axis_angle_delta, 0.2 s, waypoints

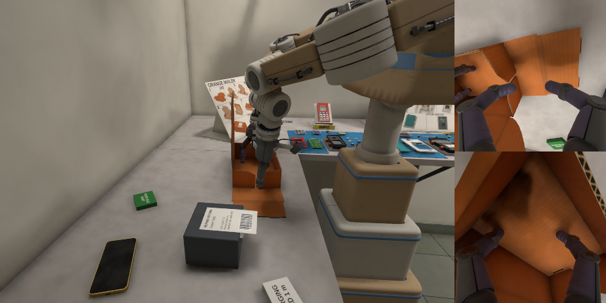R 398 -47 18, 9 11 -99, -73 68 1, 86, tips 0 -51 146, 0 51 146. L 378 160 67, 5 -24 -97, 15 96 -23, 43, tips 0 30 132, 0 -29 130. Base. Camera 414 800 412, 9 -92 -38, -100 -9 -1

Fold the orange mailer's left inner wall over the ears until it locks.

right position: -0.2 -0.1 -0.8; rotation: 0.43 0.89 0.15 0.7; gripper: 8.2; thumb: 0.0 0.1 0.0; index: 0.0 -0.2 0.1
left position: 0.9 3.8 -1.5; rotation: 0.53 0.15 0.83 7.2; gripper: 3.3; thumb: 0.0 0.4 0.2; index: 0.0 -0.1 0.0
base: 0.0 0.0 0.0
